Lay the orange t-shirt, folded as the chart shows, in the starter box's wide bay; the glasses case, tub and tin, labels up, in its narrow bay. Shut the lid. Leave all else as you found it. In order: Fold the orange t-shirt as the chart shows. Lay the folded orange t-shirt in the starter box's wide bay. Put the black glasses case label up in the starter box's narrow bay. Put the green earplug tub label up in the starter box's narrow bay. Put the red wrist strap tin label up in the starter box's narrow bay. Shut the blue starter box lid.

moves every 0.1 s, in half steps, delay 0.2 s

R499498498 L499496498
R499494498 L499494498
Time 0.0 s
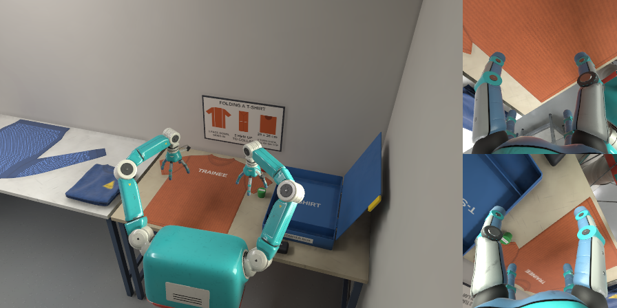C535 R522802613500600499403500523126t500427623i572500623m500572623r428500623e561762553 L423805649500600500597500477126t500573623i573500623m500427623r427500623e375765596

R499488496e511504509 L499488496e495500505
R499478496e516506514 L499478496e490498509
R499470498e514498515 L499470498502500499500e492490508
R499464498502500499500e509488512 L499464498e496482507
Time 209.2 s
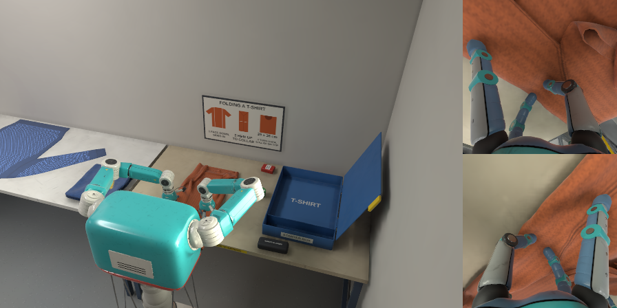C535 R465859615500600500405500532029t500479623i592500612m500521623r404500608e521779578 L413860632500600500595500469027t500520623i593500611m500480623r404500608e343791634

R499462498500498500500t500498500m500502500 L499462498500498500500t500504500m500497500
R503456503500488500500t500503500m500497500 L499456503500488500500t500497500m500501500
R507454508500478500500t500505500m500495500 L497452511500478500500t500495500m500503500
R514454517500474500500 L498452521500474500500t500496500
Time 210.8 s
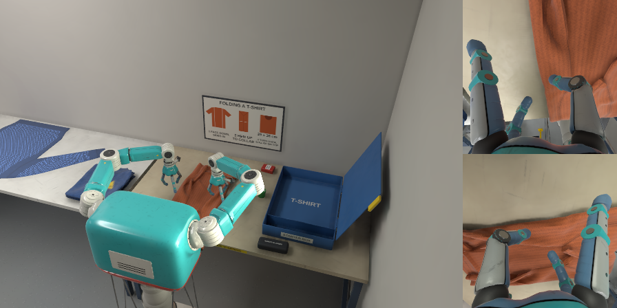C535 R479833636500600499408499462043t500472623i592500612m500528623r404500608e521768577 L415832658500600500593500538042t500528623i593500611m500472623r404500608e346777635

R517484532502472499500 L508482533503470501500
R516484531499470498500 L509484535502472499500
R516484531499470498500 L509486535500472500500
R515486533502470499500 L509486535500470500500
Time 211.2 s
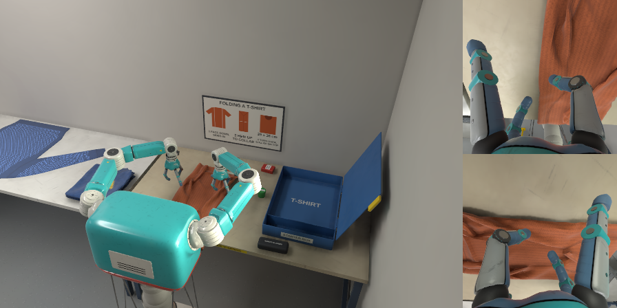C535 R483830643500600500417500445043t500472623i592500612m500528623r404500608e518769579 L416829665500600500583500556042t500528623i593500611m500472623r404500608e350776634

R515486533502470499500 L509486535502470499500
R515488533500470500500 L509486535502470499500
R513488534500472500500 L509488535502472499500
R513490536501472497500 L512490536502472499500
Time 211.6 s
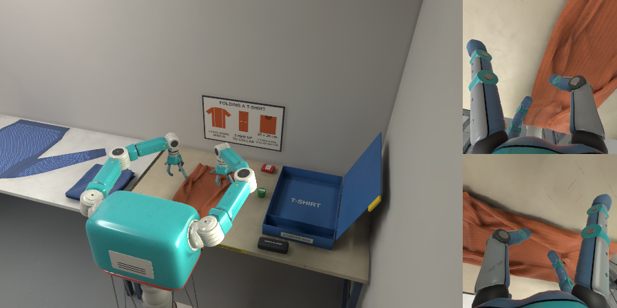C535 R487827651500600500434499425043t500472623i592500612m500528623r404500608e512770583 L419827674500600500566500575042t500528623i593500611m500472623r404500608e359775633

R513492534501472497500 L511492534500472500500
R511494528500474500500 L509492529500476500500
R509494522500480500500 L509494522502480499500
R505496515500486500500 L507496517502486499500
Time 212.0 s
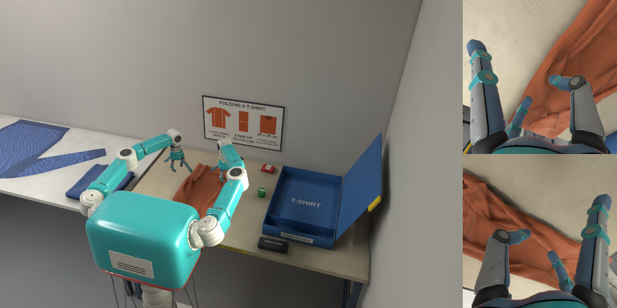C535 R490826659500600500451500413043t500472623i592500612m500528623r404500608e502772587 L421826682500600499550501587042t500528623i593500611m500472623r404500608e371774630

R502496508500490500500 L504496511502492499500
hold
R500496500
hold
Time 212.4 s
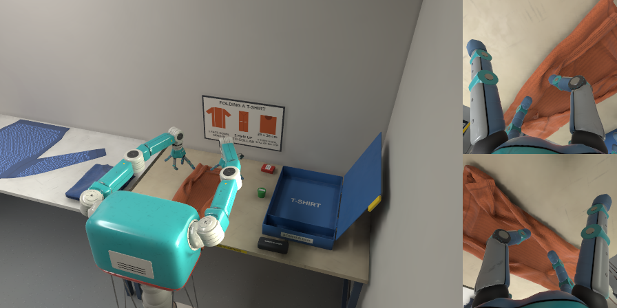C535 R491826661499600499457499409043t500472623i592500612m500528623r404500608e497773589 L422826685500600500543500590042t500528623i593500611m500472623r404500608e378774627

L497496499500498500500
hold
hold
R499498498 L501498497
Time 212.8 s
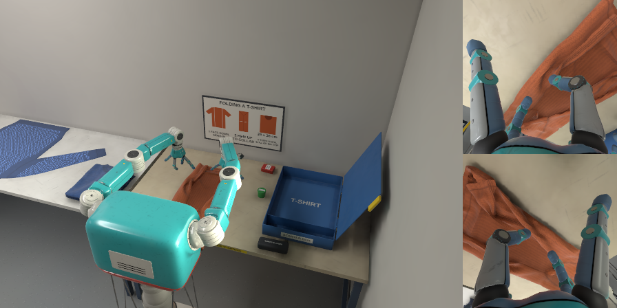C535 R490826662500600500457499410043t500472623i592500612m500528623r404500608e497773589 L422826685500600500542500591042t500528623i593500611m500472623r404500608e378774627

R499508498e503520501 L501510497e500510500
R499526498e507550502 L499526498e496524506
R499544498e508570504 L497542499e490536509
R500544500e506566504 L497544499e490536509
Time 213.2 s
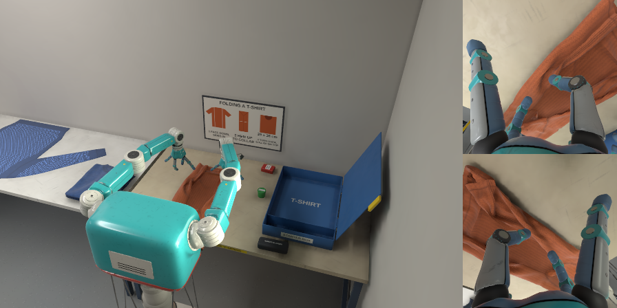C535 R490829662499600500457499410043t500472623i592500612m500528623r404500608e497778589 L422829685500600500542500591042t500528623i593500611m500472623r404500608e377777628

R499534498e505554503 L499534498e490532509
R499526498e505546503 L499524498e492530507
R499526498e505550503 L499526498500500500500e492532509
R499522498e506552504 L499524496e488532510
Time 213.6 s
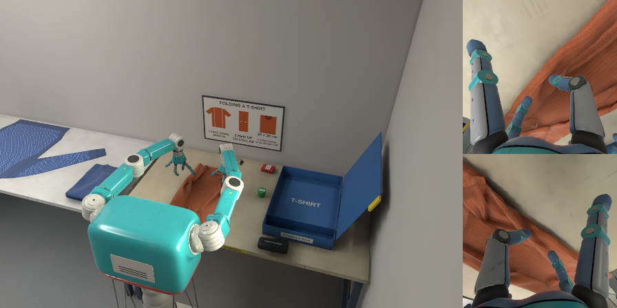C535 R490837662499600500457499410043t500472623i592500612m500528623r404500608e498788590 L422837685500600500542500591042t500528623i593500611m500472623r404500608e375783629

Re503534501
L499494498
hold
hold
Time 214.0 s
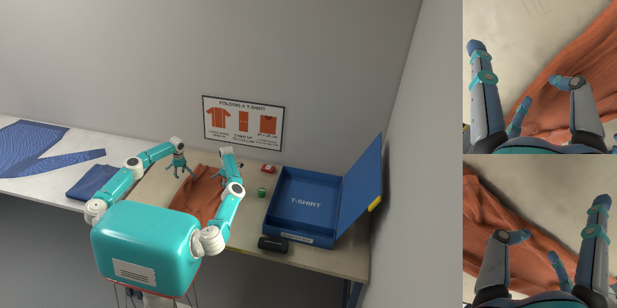C535 R491841662499600500457500410043t500472623i592500612m500528623r404500608e499798590 L422841685500600500542500591042t500528623i593500611m500472623r404500608e373788631

hold
hold
B508500500
B521500500
